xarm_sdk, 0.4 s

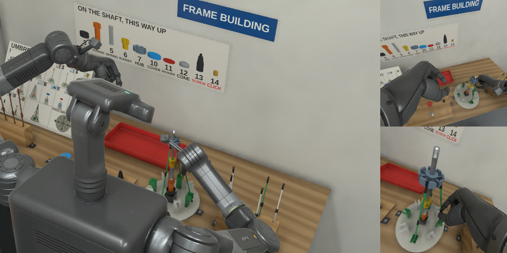R 547 29 167, 7 32 -94, 100 -8 5, 0, tips 15 37 124, 16 57 125, 7 45 64, -10 42 57, -22 41 52. L 489 251 440, 4 -50 -86, -100 -8 0, 5, tips 15 -32 124, 16 -61 126, 6 -43 74, -10 -40 66, -21 -39 59. Base. Camera -572 -457 1247, 74 32 -59, 44 -90 6
right.set_servo_cartesian([547.4, 28.9, 167.4, 177.0, -19.1, 86.3])
right.set_gripper_position(0)
right.move_thumb(15.1, 36.9, 124.0)
right.move_index(16.0, 57.1, 125.4)
right.move_middle(6.7, 44.6, 64.5)
right.move_ring(-10.5, 42.2, 57.1)
right.move_little(-21.9, 41.2, 51.8)
left.set_servo_cartesian([489.4, 251.4, 440.5, -179.9, -30.3, -85.5])
left.set_gripper_position(45)
left.move_thumb(14.8, -32.2, 124.1)
left.move_index(15.8, -61.4, 125.8)
left.move_middle(5.9, -43.2, 73.8)
left.move_ring(-10.2, -39.9, 66.0)
left.move_little(-21.3, -39.5, 59.3)
base.move(0.0, 0.0, 0.0)

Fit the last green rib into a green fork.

right.set_servo_cartesian([547.4, 29.0, 167.5, 177.0, -19.1, 86.3])
right.set_gripper_position(41)
right.move_thumb(15.1, 32.2, 124.1)
right.move_index(15.0, 61.8, 125.6)
right.move_middle(6.8, 42.1, 70.5)
right.move_ring(-9.9, 39.9, 61.8)
right.move_little(-21.5, 39.7, 56.9)
left.set_gripper_position(47)
left.move_thumb(14.7, -32.3, 124.1)
left.move_index(15.7, -62.0, 125.8)
left.move_middle(5.8, -43.2, 74.0)
left.move_ring(-10.3, -40.0, 66.0)
left.move_little(-20.9, -39.5, 59.3)
